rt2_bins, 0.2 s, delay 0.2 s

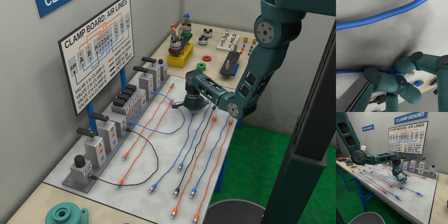R 380 -237 -3, 5 -57 -82, 7 -81 58, 24, tips 0 29 106, 13 7 135, -14 8 135. Base. Camera 29 923 973, 31 -71 -64, -92 -40 0

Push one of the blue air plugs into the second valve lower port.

0 132 133 139 133 127 144 240 128 128 128 128 128 128 128 128 128 128 128 128
